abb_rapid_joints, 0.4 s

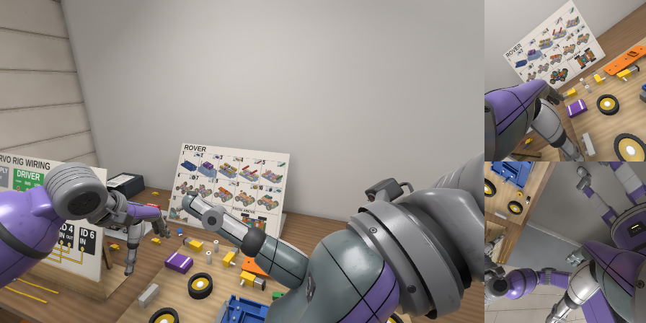R joints 141 40 -93 130 -31 33 -18, 298 119 1153, -9 99 12, -44 7 -90, 96, tips 15 -12 123, 21 106 124, 4 106 125, -13 107 122. L joints 53 67 -9 116 59 -80 28, 501 356 944, -1 0 -100, -100 -1 1, 96, tips 15 12 123, 21 -106 124, 4 -106 125, -13 -107 122. Torso joints 379. Base. Head 19 20. Camera 190 30 1299, 89 31 -34, 33 -95 0
T_ROB_R: MoveAbsJ [141.0,40.0,-93.0,130.0,-30.9,32.5,-17.6], vmax, fine, tool0;
T_ROB_R: g_MoveTo 96.0;
T_ROB_R: Set_thumb [15.0,-12.1,123.0];
T_ROB_R: Set_index [21.1,105.7,124.2];
T_ROB_R: Set_middle [3.9,106.4,125.3];
T_ROB_R: Set_ring [-12.6,106.8,121.6];
T_ROB_L: MoveAbsJ [52.7,67.0,-8.6,115.9,59.1,-80.2,28.1], vmax, fine, tool0;
T_ROB_L: g_MoveTo 96.0;
T_ROB_L: Set_thumb [15.0,12.0,123.1];
T_ROB_L: Set_index [21.1,-105.7,124.2];
T_ROB_L: Set_middle [4.0,-106.2,125.3];
T_ROB_L: Set_ring [-12.5,-106.9,121.5];
Set_torso [378.9];
Set_base [0.0,0.0,0.0];
Set_head [19.0,20.1];

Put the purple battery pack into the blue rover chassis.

T_ROB_R: MoveAbsJ [133.7,48.7,-99.5,131.1,-3.8,1.2,7.4], vmax, fine, tool0;
T_ROB_R: Set_thumb [14.9,-12.0,123.1];
T_ROB_R: Set_index [21.1,105.6,124.3];
T_ROB_R: Set_middle [3.9,106.3,125.3];
T_ROB_R: Set_ring [-12.6,106.7,121.6];
T_ROB_L: MoveAbsJ [52.8,67.0,-8.6,115.9,59.1,-80.2,28.1], vmax, fine, tool0;
Set_base [-0.3,-0.2,0.0];
